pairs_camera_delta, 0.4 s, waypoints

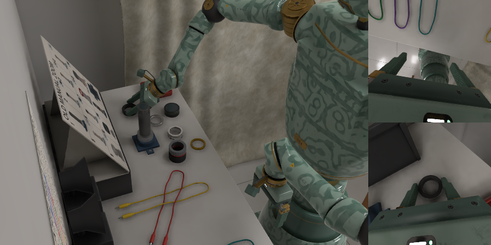R -208 -59 1606, -78 49 40, -5 -68 73, 59. L 231 233 1162, -2 73 68, -40 -63 67, 110. Base. Camera 1874, 2 -73 -68

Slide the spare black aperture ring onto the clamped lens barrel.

R: position x=+75 y=-30 z=-126 rotation rx=+0.3 ry=-6.7 rz=-5.9 grip=-10 | L: position x=+0 y=+0 z=+0 | base forward=+0 left=+0 turn_left=+0.0
